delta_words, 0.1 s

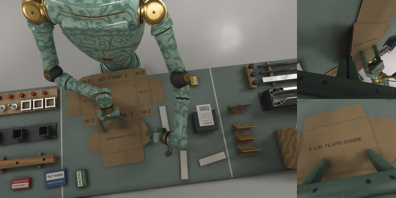R -200 1142 126, 13 73 -67, -98 0 -19, 100. L -4 1115 93, -68 70 22, -73 -68 -11, 2. Base. Camera 1160, 0 97 25, 100 0 0

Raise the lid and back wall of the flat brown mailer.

R right 1 down 5 away 1 tipaway 1 close 1 L left 1 up 1 tipaway 0 close 2 B500500500
